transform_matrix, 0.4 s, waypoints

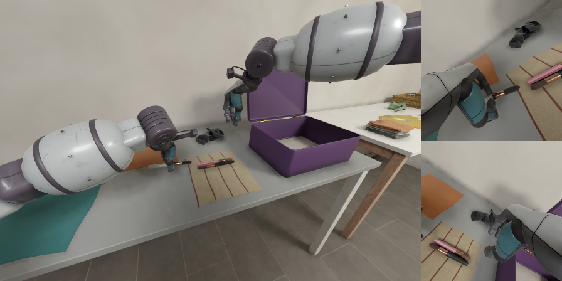R 828 -278 998, 1 0 -100, 100 4 1, 34, tips 21 31 153, 30 85 154, 5 86 154. L 796 -6 837, 1 0 -100, -100 -8 -1, 4, tips 24 -40 133, 27 -73 135, 8 -56 79. Base. Head -16 28. Camera 278 -26 1213, 85 -24 -47, -28 -96 0
right matrix: -0.040 0.999 0.010 0.828 0.999 0.040 0.000 -0.278 0.000 0.010 -1.000 0.998; gripper: 0.034; thumb: 0.021 0.031 0.153; index: 0.030 0.085 0.154; middle: 0.005 0.086 0.154
left matrix: 0.081 -0.997 0.008 0.796 -0.997 -0.081 -0.003 -0.006 0.004 -0.007 -1.000 0.837; gripper: 0.004; thumb: 0.024 -0.040 0.133; index: 0.027 -0.073 0.135; middle: 0.008 -0.056 0.079
base: 0.000 0.000 0.000
head: -0.280 0.485

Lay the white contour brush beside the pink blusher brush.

right matrix: -0.040 0.999 0.010 0.828 0.999 0.040 0.000 -0.278 -0.001 0.010 -1.000 0.998; gripper: 0.033
left matrix: 0.068 -0.998 0.009 0.795 -0.998 -0.068 -0.003 -0.005 0.004 -0.008 -1.000 0.838; gripper: 0.000; thumb: 0.025 -0.044 0.132; index: 0.028 -0.069 0.134
base: -0.013 -0.053 0.015
